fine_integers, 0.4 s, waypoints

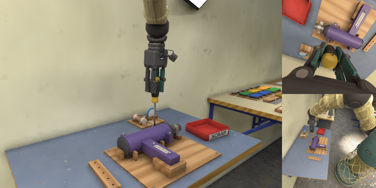R 621 -551 221, 3 -2 -100, 40 92 -1, 31. Base. Camera 344 240 411, 38 -89 -25, -92 -39 1
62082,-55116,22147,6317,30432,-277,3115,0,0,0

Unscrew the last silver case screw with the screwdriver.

62666,-55461,22794,6252,30505,-255,2199,5,1,-5
